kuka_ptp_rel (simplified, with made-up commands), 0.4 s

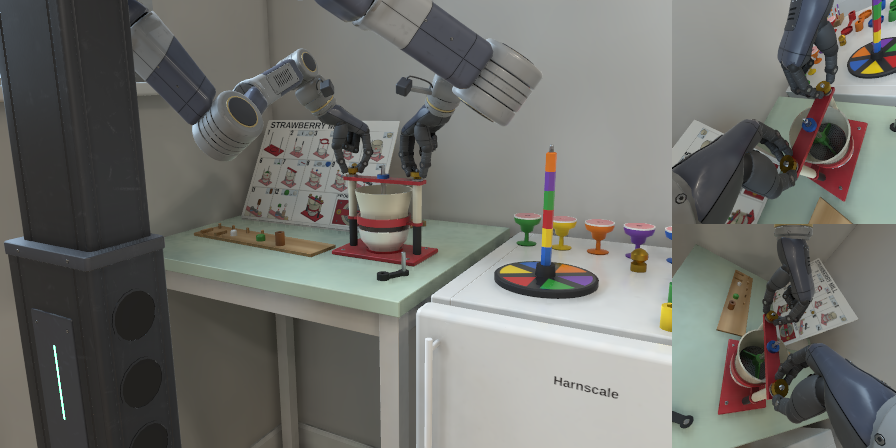R joints 39 59 -74 73 75 -63 -35, 570 -129 1037, 0 -1 -100, 52 85 -1, 19, tips 14 30 124, 25 63 125, 7 64 125, -10 40 59, -21 40 54. L joints -46 45 54 78 -11 -79 -44, 573 27 1037, -1 0 -100, -81 59 1, 19, tips 16 -29 124, 24 -63 126, 6 -63 125, -9 -40 59, -21 -40 54. Torso joints 752. Base. Camera -564 -654 1218, 82 53 -23, 53 -85 -3

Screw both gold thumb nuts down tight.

R: PTP_REL {A1 -1.18, A2 -7.93, A3 -0.07, A4 13.48, A5 -39.98, A6 -5.16, A7 56.61}
R: GRIP(3.5)
R: SET_ring({ring_x 0.1, ring_y 0.7, ring_z -1.3})
R: SET_little({little_x -0.4, little_y 0.9, little_z -1.8})
L: PTP_REL {A1 17.91, A2 9.01, A3 -9.74, A4 -22.20, A5 11.77, A6 -17.53, A7 -38.60}
L: GRIP(3.5)
L: SET_ring({ring_x -0.9, ring_y -1.6, ring_z -1.9})
L: SET_little({little_x -0.3, little_y -0.8, little_z -1.1})
